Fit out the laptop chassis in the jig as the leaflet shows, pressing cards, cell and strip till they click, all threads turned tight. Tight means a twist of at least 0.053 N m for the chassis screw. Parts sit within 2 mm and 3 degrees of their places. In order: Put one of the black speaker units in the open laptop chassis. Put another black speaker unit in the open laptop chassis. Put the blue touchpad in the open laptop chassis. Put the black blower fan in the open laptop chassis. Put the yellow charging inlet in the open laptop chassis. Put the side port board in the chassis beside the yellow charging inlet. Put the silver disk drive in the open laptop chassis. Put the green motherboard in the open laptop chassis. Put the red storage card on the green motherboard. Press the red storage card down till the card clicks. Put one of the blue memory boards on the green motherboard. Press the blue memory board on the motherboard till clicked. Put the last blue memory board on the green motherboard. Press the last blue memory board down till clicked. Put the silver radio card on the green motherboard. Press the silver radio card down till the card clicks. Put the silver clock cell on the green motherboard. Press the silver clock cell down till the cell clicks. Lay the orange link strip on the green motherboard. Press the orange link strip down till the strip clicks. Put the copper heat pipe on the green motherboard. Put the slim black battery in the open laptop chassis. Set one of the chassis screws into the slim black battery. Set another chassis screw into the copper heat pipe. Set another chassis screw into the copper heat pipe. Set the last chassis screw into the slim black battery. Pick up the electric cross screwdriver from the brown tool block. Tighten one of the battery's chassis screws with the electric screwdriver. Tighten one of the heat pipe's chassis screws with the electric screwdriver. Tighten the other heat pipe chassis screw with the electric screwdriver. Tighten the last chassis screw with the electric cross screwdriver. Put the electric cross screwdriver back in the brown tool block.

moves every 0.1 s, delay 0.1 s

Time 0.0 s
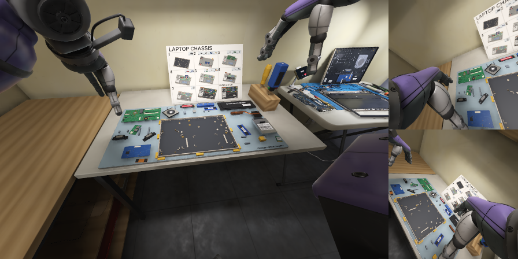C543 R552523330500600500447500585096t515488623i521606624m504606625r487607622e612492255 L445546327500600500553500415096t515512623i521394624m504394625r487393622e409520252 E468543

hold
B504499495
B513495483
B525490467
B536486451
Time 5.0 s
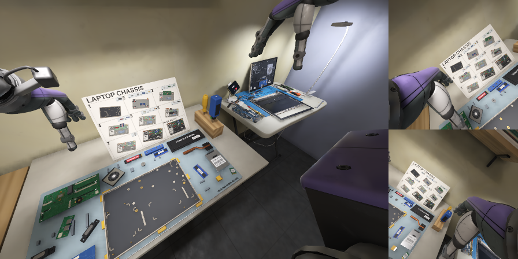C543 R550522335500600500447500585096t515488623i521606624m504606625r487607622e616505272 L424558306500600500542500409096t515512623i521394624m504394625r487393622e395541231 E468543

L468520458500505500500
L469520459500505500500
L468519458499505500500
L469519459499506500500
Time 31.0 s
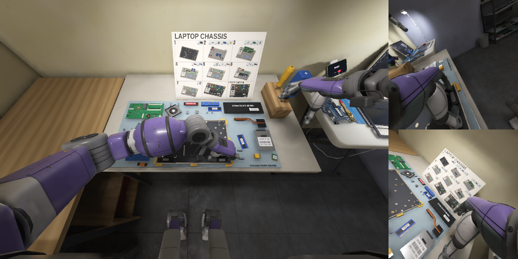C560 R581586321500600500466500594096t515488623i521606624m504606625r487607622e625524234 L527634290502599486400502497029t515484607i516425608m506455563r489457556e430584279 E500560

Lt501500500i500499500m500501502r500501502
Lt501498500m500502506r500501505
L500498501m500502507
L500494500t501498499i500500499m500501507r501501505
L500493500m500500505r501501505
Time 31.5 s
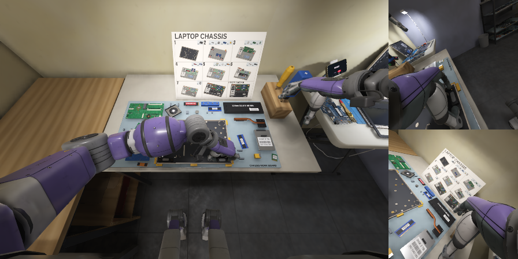C560 R581586321500600500466500594096t515488623i521606624m504606625r487607622e625524234 L527634290502599486400502497029t515484607i516423608m506457568r489458560e430584279 E500560

Lm500500504
Lr500501503
hold
hold
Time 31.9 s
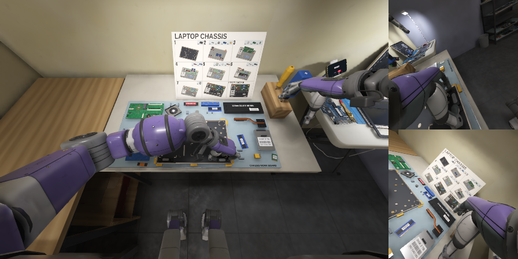C560 R581586321500600500466500594096t515488623i521606624m504606625r487607622e625524234 L527632290502599486400502497027t516482606i517424607m506457573r490460565e430583280 E500560

L493493500500499499500t499506505i499495505r500500501
L485486501500497499500m500500501
L471486503500493500500
L460490503500488501500e460491487
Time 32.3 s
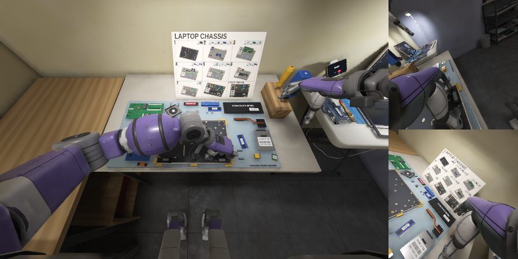C560 R581586321500600500466500594096t515488623i521606624m504606625r487607622e625524234 L523629291504599486400503494034t516487611i516419612m506457574r490460566e427582279 E500560

L455495502499483501500e455491479
L455497503500479500500
L456499503500477500500
L457499503500475501500
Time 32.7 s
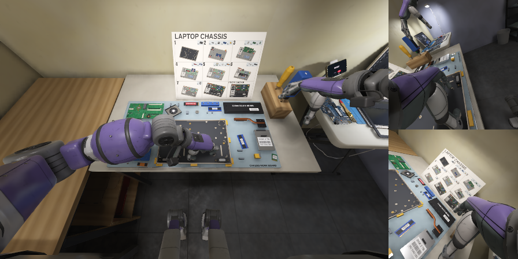C560 R581587321500600500466500594096t515488623i521606624m504606625r487607622e625524234 L504627292507599488405502469035t515488611i515419612m506457574r490460566e409579271 E500560

L458499503500473501500
L460499502500472501500
L460500502500471501500
L460500502500471501500
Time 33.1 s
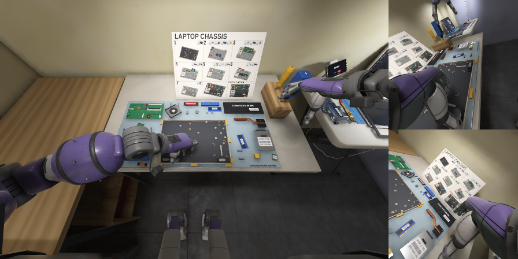C560 R581587321500600500466500594096t515488623i521606624m504606625r487607622e625524234 L487626293510599491424501434035t515488611i516419612m506457574r490460566e395576256 E500560

L461500502500472501500
L460499503500472501500
L459499503500473501500
L459499503500474501500e484481481
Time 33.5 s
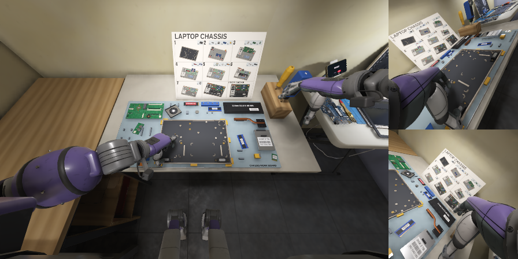C560 R581587321500600500466500594096t515488623i521606624m504606625r487607622e625524234 L470626294512599495457501410035t515488611i516419612m506457574r490460566e387571242 E500560

L456500502499475501500
L455500503499477500500
L454501503500482500500
L455503503500486501500
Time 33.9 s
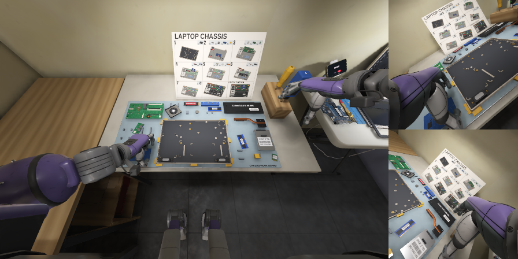C560 R581587321500600500466500594096t515488623i521606624m504606625r487607622e625524234 L452625295513599498489500401035t515488611i516419612m506457574r490460566e380562235 E500560

L464507502500491501500
L477511502
L489509501
L496505500
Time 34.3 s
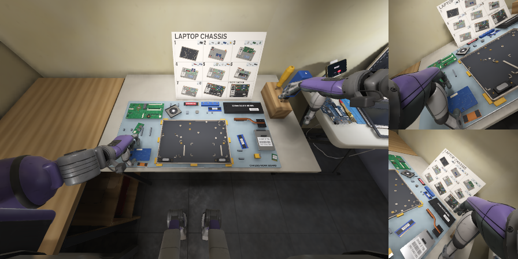C560 R581587321500600500466500594096t515488623i521606624m504606625r487607622e625524234 L439629296513599500500500400035t515488611i516419612m506457574r490460566e376551232 E500560

hold
hold
hold
L501507500
L501513500
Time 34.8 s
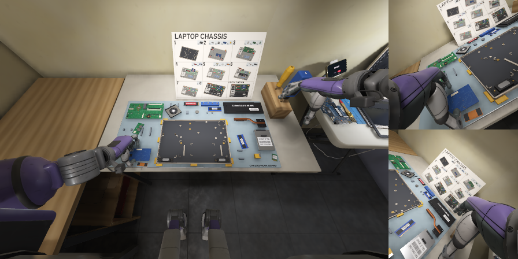C560 R581587321500600500466500594096t515488623i521606624m504606625r487607622e625524234 L439629296512599500500500400035t515488611i516419612m506457574r490460566e376551231 E500560

L501514500500499500500
L500510500
L500506499
hold
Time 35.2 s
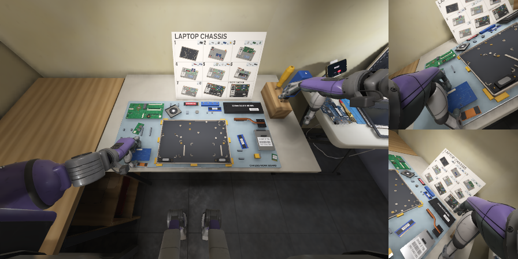C560 R581587321500600500466500594096t515488623i521606624m504606625r487607622e625524234 L439634296512599500501500400035t515488611i516419612m506457574r490460566e377555231 E500560

L500501500
hold
Lt500497496i500503496
Lt501495495i501505495
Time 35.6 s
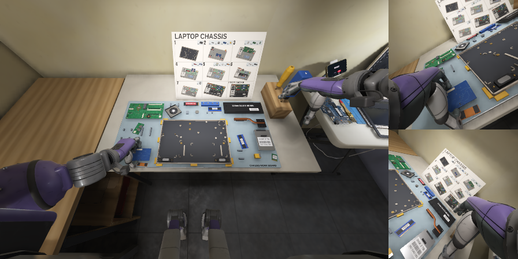C560 R581587321500600500466500594096t515488623i521606624m504606625r487607622e625524234 L439635296512599500501500400035t515488611i516419612m506457574r490460566e377556230 E500560

Lt501495496
Lt501495498i501504499
Lt499498500i500502500m500500499r500500499
Lt499495500i500506499m500500497r500500497
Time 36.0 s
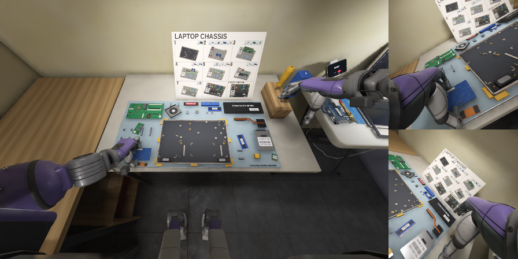C560 R581587321500600500466500594096t515488623i521606624m504606625r487607622e625524234 L439635296512599500501500400030t517484607i516421608m506457574r490460566e377556230 E500560

Lt499493499i501509498
Lm500500497r500500497
Lm500500497r500500497
Lm500500497
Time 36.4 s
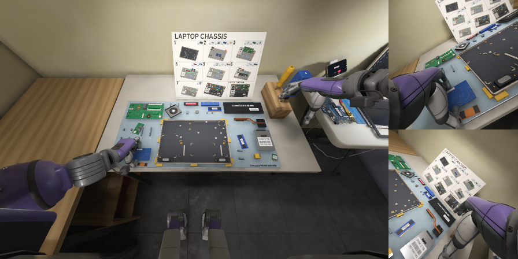C560 R581587321500600500466500594096t515488623i521606624m504606625r487607622e625524234 L439635296512599500501500400030t516484608i516422608m506457571r490460563e377556230 E500560

Lt500492498m500500497r500500497
Lm500500497r500500497
hold
L500499500m500500497r500499497
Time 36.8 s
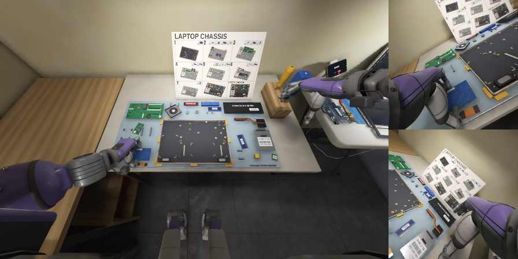C560 R581587321500600500466500594096t515488623i521606624m504606625r487607622e625524234 L439635296512599500501500400030t516484608i516422608m506457568r490460560e377556230 E500560

L502492500
L506485501
L519483502m500499498r500499499
L533486503
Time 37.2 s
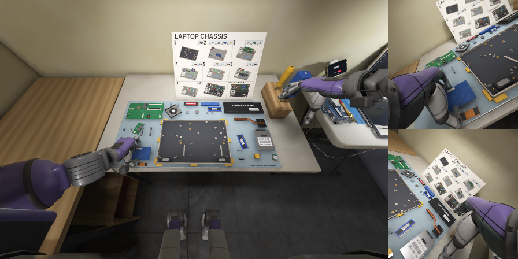C560 R581587321500600500466500594096t515488623i521606624m504606625r487607622e625524234 L440632296512599500501500400030t516484608i516422609m506457565r490459557e377555231 E500560

L546492504e523545512
L554496505e534555516
L557498506e542556518
L557499505e548553519
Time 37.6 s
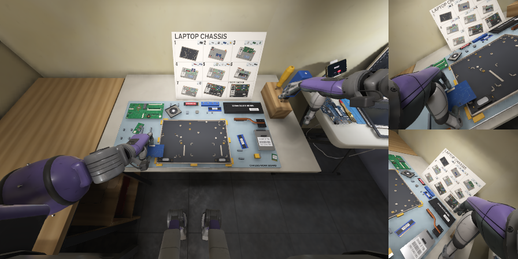C560 R581587321500600500466500594096t515488623i521606624m504606625r487607622e625524234 L457628298512599500501500400030t516484608i516422609m506456563r490458556e386571235 E500560

L556500505e550545519
L557501504e554539520
L556500505e555532519
L556501505e555526518
